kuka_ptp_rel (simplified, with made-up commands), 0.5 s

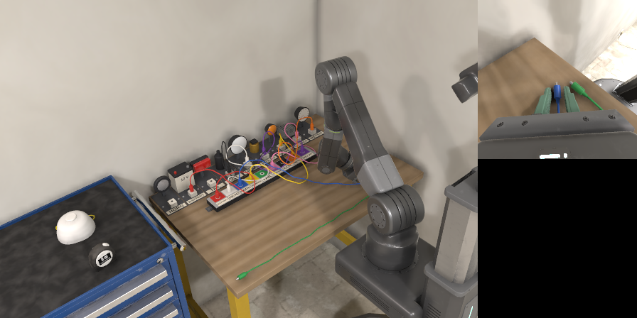R joints 14 57 108 -54 54 -16, 362 -266 19, -47 -56 -68, -77 64 0, 25. Torso joints 465. Base. Camera -547 873 1205, 68 -42 -59, -58 -81 -9

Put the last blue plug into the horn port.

PTP_REL {A1 0.11, A2 0.23, A3 -0.08, A4 -0.14, A5 -0.03, A6 0.07}
GRIP(0.0)
